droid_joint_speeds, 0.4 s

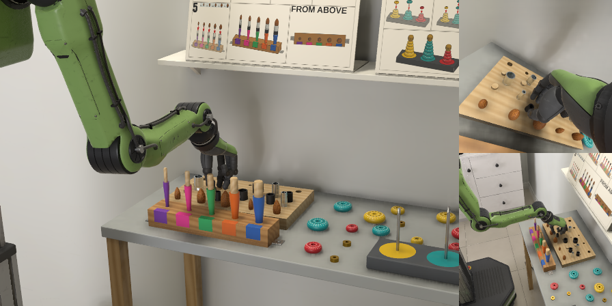R joints 10 6 83 -57 10, 544 -213 66, 0 0 -100, 99 -15 0, 22, tips 15 29 124, 23 65 125, 6 65 126, -10 41 66. Torso joints 861. Base. Camera -969 -985 707, 85 42 -31, 43 -90 -3

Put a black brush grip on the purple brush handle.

[0.00, -0.01, -0.14, 0.14, -0.01, 0.90, 0.000, 0.016, 0.000, 0.000, -0.019, -0.001, 0.000, -0.019, -0.002, 0.000, 0.000, 0.000, 0.000, 0.000, 0.000, 0.000]
